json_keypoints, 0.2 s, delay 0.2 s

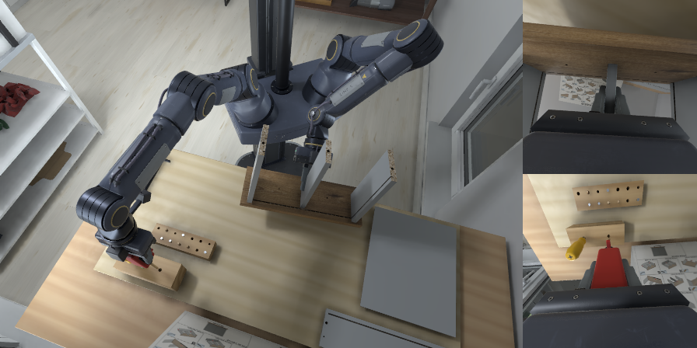R 516 -610 251, 9 -8 -99, 61 79 -1, 42. L 446 -116 145, 71 -48 -52, 47 87 -15, 15. Base. Camera 818 -393 988, -48 17 -86, 35 94 -2
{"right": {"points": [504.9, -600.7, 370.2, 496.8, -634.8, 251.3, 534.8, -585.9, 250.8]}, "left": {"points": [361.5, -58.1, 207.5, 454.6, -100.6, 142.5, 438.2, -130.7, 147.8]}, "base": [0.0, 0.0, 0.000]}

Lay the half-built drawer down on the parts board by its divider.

{"right": {"points": [504.3, -600.5, 371.3, 499.3, -630.7, 252.4, 531.2, -589.6, 252.0]}, "left": {"points": [361.6, -64.6, 229.1, 459.8, -106.8, 173.7, 454.1, -124.6, 180.8]}}
